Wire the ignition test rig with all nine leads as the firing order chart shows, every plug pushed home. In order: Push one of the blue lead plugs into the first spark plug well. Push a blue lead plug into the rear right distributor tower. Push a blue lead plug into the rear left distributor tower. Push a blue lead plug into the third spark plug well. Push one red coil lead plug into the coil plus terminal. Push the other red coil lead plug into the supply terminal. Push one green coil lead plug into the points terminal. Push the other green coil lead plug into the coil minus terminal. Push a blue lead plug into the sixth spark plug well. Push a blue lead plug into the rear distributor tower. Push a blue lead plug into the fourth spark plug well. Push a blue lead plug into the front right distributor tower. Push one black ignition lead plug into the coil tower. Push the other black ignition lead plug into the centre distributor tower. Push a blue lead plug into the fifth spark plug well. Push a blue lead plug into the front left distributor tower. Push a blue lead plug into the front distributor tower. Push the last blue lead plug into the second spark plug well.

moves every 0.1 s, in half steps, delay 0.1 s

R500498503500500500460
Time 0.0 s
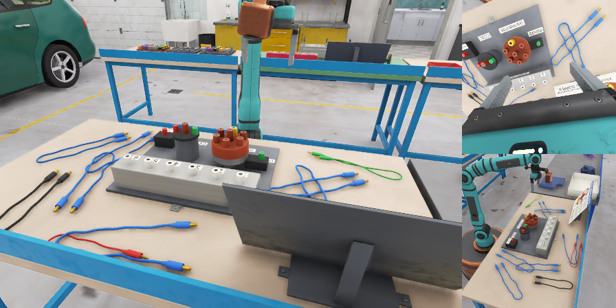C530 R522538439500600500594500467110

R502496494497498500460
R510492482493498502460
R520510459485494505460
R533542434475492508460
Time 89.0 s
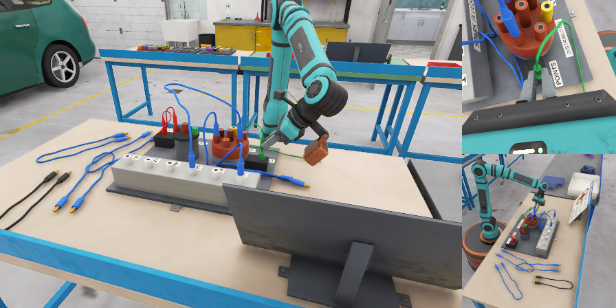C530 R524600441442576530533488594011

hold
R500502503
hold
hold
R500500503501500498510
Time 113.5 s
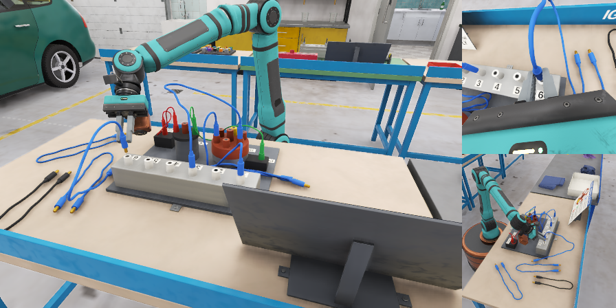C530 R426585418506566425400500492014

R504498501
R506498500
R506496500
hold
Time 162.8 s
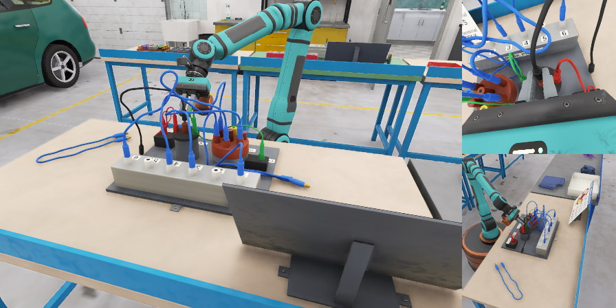C530 R461582457480563425404501527015

R500536500
R500538500507500498500
R501538498
hold
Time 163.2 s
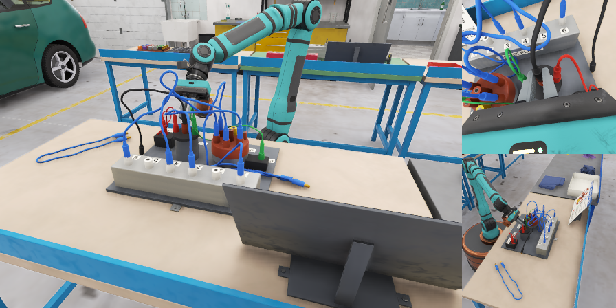C530 R461585457480564425404501527015

R501518498504500498500
R500506500501500498500
R502498501
R502494501
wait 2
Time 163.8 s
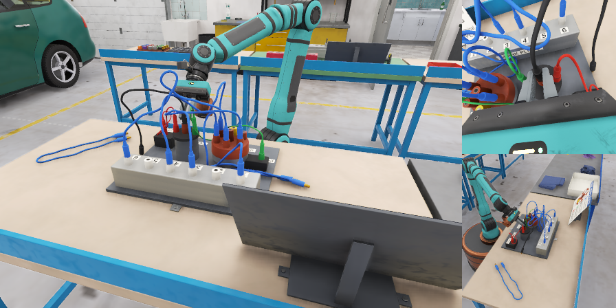C530 R461585457480564426404501527015

R502494501499500502510
R502494501497500500508
hold
hold
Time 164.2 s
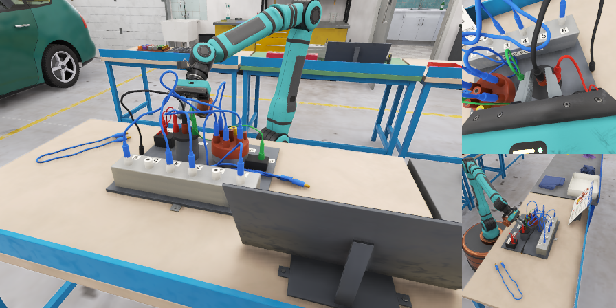C530 R461584457480564426404501527023

R502496504
R504484517
R504470532503498500500
R496450557508492499500
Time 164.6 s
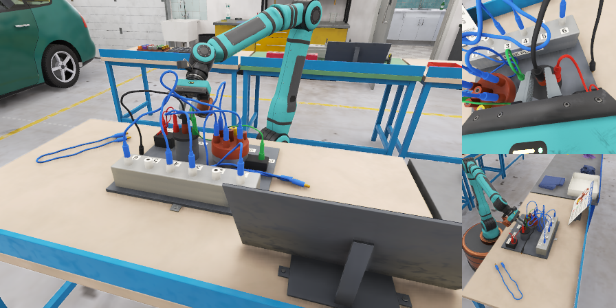C530 R461583459480564425404501527023

R480438575518484497500
R450434583530472496500
R421440582541462496508
R396462569544452498500
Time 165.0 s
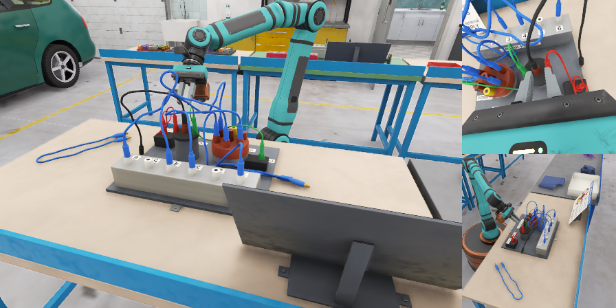C530 R456573471489572432401500516023

R382488557543446500500
R374518539537440503500
R370542525533438505500
R376566506528438508500
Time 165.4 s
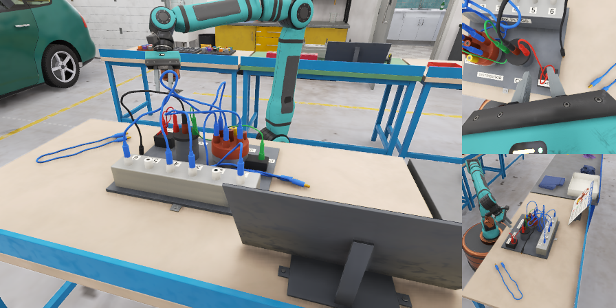C530 R436571481508587452402500482031

R387584490523440510500
R417602465519448508500
R446612446515456507500
R481612431510470506500
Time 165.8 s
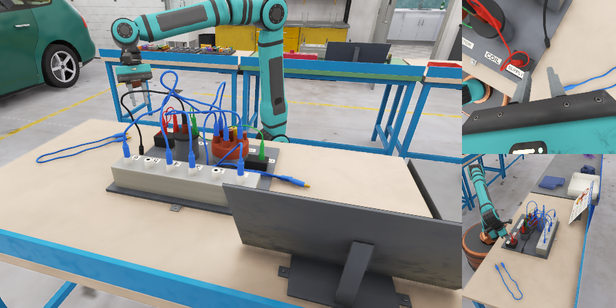C530 R418584479518593468412500452031

R502602430506480505500
R514580441502490504500
R515556458500494503500
R512528476
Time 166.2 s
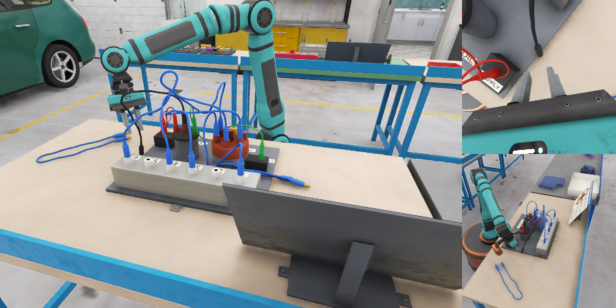C530 R416603467520595475421501439031

R508510491
hold
hold
hold
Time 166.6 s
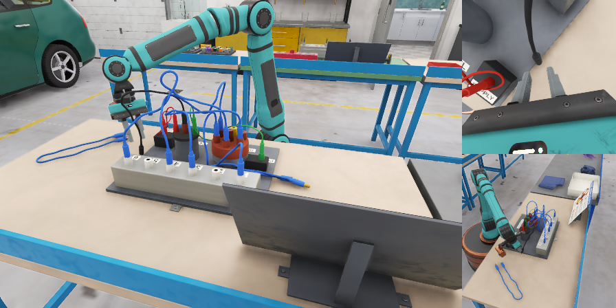C530 R417607464519595476421500438031

hold
R509512489500504500500
R518528479500506500500
R525540471500506500500
R524536476500504500500
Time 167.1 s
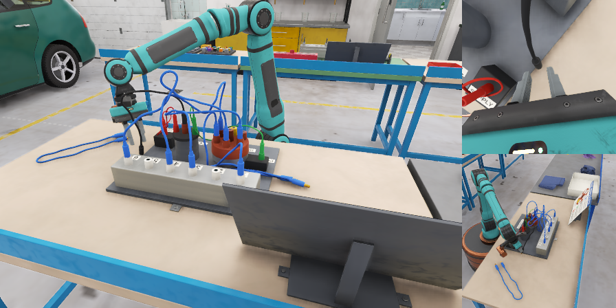C530 R419610462519595475420500440031

R516522485
hold
R504500498
R502498501500502500470
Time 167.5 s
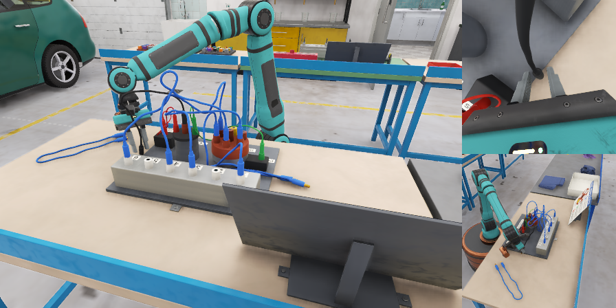C530 R421615459519595475419500441031

hold
hold
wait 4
R504496501
hold
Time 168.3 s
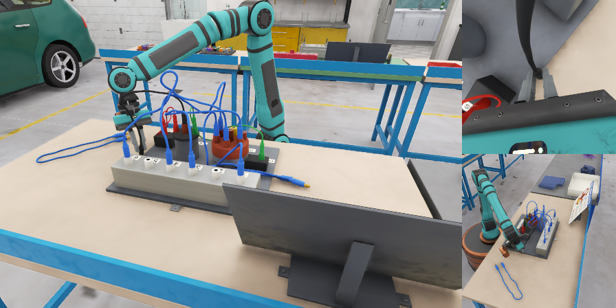C530 R421615459518595475419500442015

hold
hold
R503474503
R502446504
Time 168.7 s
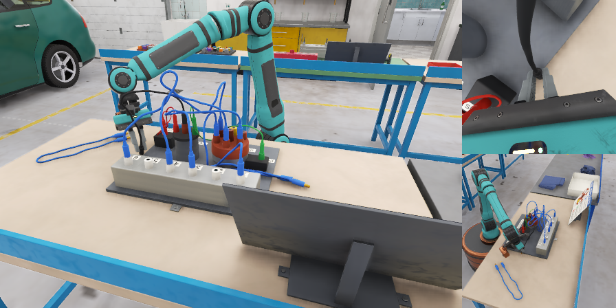C530 R421614459518595475419500442015

R502404510
R501374514497502500500
R509352523497504500500
R522344532496510499500
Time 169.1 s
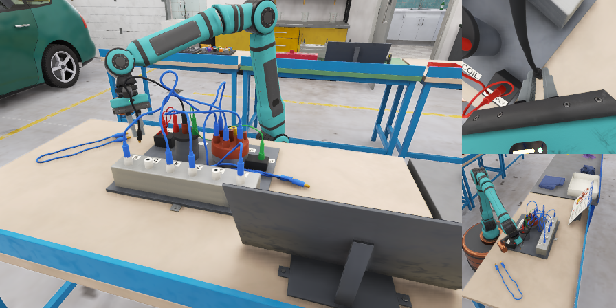C530 R421595461518595474418500443015

R548352549495516496500
R573370560492524493500
R603398565488534492500
R627424561485542493500
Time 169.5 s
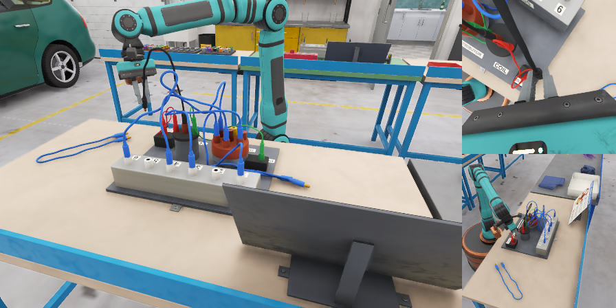C530 R430573469517593469412500452015

R645452546484548494500
R655470528484550494500
R661488506483552496500
R661496494483550498500
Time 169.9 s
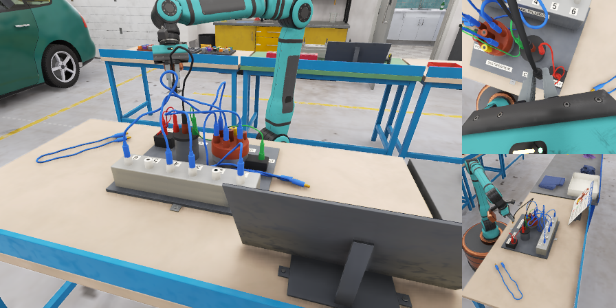C530 R459565476507589454401500484015

R653504484484548500500
R644506476484544500500
R626512464486538501500
R609514454486530504500
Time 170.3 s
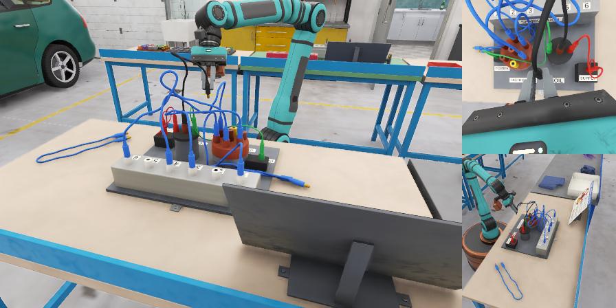C530 R485566472493584446401499513015

R592520442489524504500
R568532421492520503500
R542548399493514502500
R516552398496508502500
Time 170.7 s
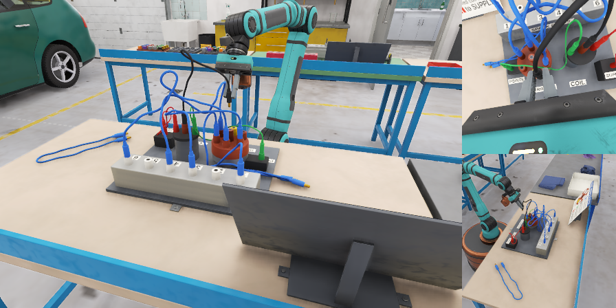C530 R498572459483581444404498527015

R499546415
R493528449
hold
hold
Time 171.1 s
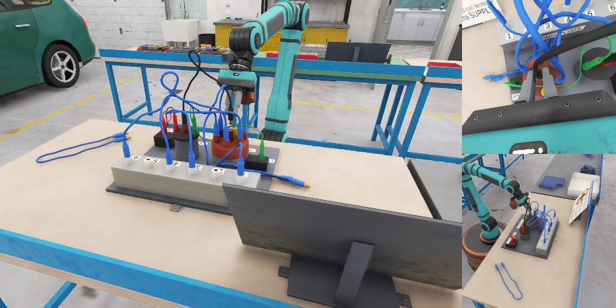C530 R497578448482580443404498528015

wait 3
R500498500
hold
R499500502
R499500502
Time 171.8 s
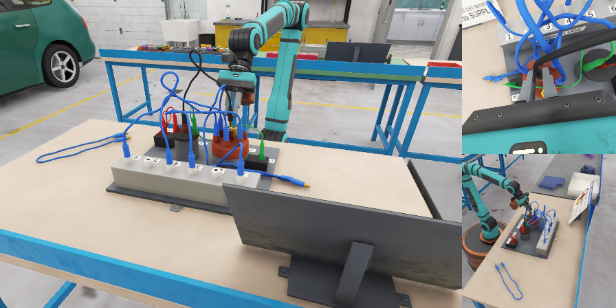C530 R497578447482580443404498528015

hold
hold
R500502500495498503500
R500506500489496504500
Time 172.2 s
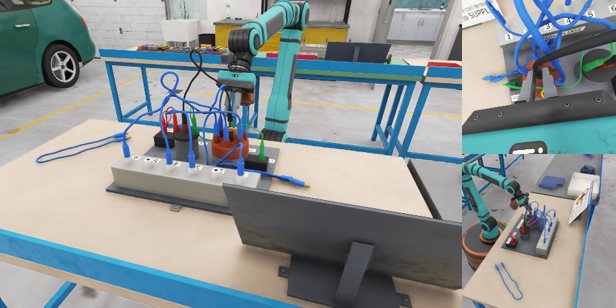C530 R497578447482580443404498528015

R502512501
R502514501
R502518501
R500520500
